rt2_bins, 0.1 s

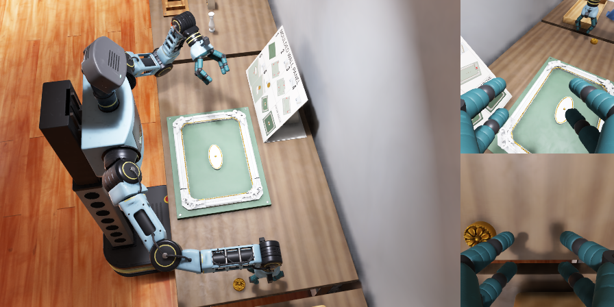R 484 -524 70, 0 0 -100, 100 0 0, 45, tips 19 -31 131, 19 31 131, -19 31 131, -19 -31 131. L 426 154 347, 42 -74 -53, -87 -50 0, 63, tips 19 40 131, 19 -39 131, -19 -39 131, -19 39 131. Base. Camera 293 -883 1486, 9 52 -85, 99 -17 1

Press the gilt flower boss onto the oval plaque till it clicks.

0 128 128 128 128 128 128 150 128 128 128 128 128 128 128 128 128 128 128 128 128 128 128 128 128 128 112 128 128 128 128 128 128 128 128 128 128 128 128 115 128 128
